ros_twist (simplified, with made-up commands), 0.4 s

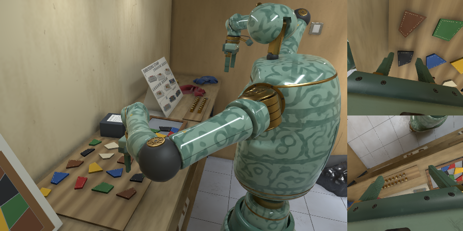R 307 -362 311, 0 0 -100, 0 100 0, 110. L 438 299 52, 0 0 -100, 100 9 0, 54. Base. Camera 31 909 585, 38 -83 -40, -90 -43 4

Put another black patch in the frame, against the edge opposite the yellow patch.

right_twist: {linear: {x: 0.000, y: 0.000, z: 0.000}, angular: {x: 0.00, y: 0.00, z: 0.00}}
right_gripper: {position: 0.110}
left_twist: {linear: {x: 0.000, y: 0.007, z: -0.004}, angular: {x: -0.02, y: 0.00, z: -0.02}}
left_gripper: {position: 0.054}
cmd_vel: {linear: {x: 0.000, y: 0.000}, angular: {z: 0.000}}
